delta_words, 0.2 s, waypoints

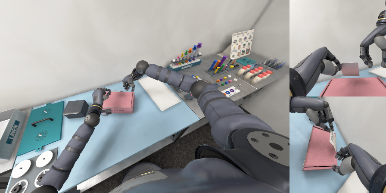R -105 490 482, 3 100 -2, -89 3 46, 25, tips 15 27 125, 21 67 126, 4 67 125, -12 67 122, -28 69 109. L -240 471 450, 27 48 83, 32 77 -55, 0, tips 15 -40 124, 17 -51 125, 7 -45 63, -10 -43 56, -22 -42 51. Base. Head -19 50. Camera 1507, 0 76 65, 100 0 0

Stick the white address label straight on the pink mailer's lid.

R right 0 open 1t500500500i500500500m500500500r500500500l500500500 L right 2 down 10 near 2 ccw 5 tipright 3 open 1t504493498i501506498m500500499r500500500l500500500 B500500500 E501500
